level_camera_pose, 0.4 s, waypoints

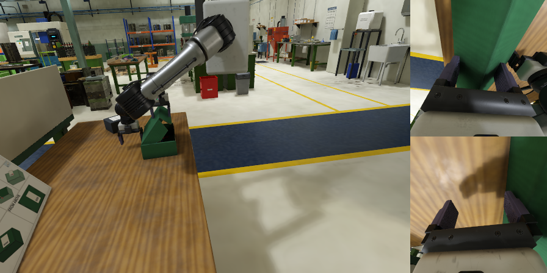R -414 485 1033, 0 100 0, 98 0 18, 94. L -244 354 1045, 0 100 0, -98 0 -18, 71. Base. Camera 1332, -2 43 90, 100 6 0
R396621508500600500598500518094 L439589511500600500402500482071 B500500500

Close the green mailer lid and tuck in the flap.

R397621508500600500598500518094 L438597511500600500402500481070 B499500500
